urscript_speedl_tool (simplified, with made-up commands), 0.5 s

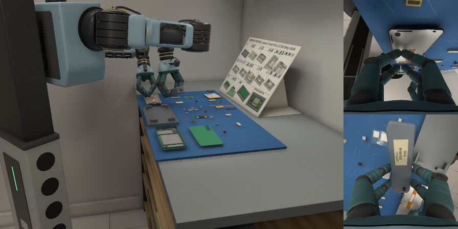R -6 328 1212, 12 97 -21, -87 0 -50, 31, tips 19 -24 130, 19 24 131, -19 27 131, -19 -24 130. L -115 359 1310, 13 77 -63, 98 -1 20, 0, tips 18 8 130, 19 -6 129, -19 -8 130, -19 9 131. Base. Camera 401, 0 33 94, 100 1 0

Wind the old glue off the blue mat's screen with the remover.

right: speedl(in_tool([0.023, 0.007, -0.008, 0.00, 0.00, 0.00]), a=5)
right: rq_move(217)
right: set_thumb([0.000, 0.000, 0.000])
right: set_index([0.000, 0.000, 0.000])
right: set_middle([0.000, 0.000, 0.000])
right: set_ring([0.000, 0.000, 0.000])
left: speedl(in_tool([0.000, 0.000, 0.000, 0.00, 0.00, 0.00]), a=5)
left: rq_move(251)
left: set_thumb([0.000, 0.000, 0.000])
left: set_index([0.000, 0.000, 0.000])
left: set_middle([0.000, 0.000, 0.000])
left: set_ring([0.000, 0.000, 0.000])
set_base([0.000, 0.000, 0.000])
